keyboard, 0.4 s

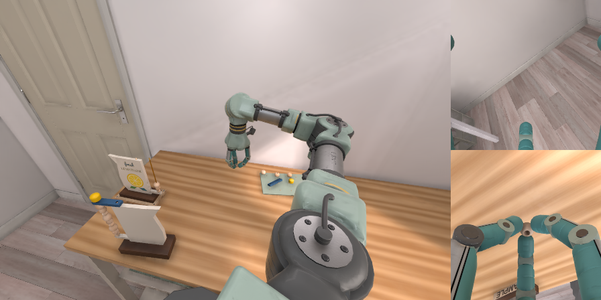R 46 425 553, 1 100 1, 25 0 -97, 11, tips 0 -12 147, 12 7 147, -13 7 147. L -568 137 -294, -83 25 50, 51 -4 86, 142, tips 0 82 147, 71 -41 147, -71 -41 147. Base. Head -56 33. Camera 1371, 0 54 84, 100 0 0

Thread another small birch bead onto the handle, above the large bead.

R> a91 r33 s12 q5 x11
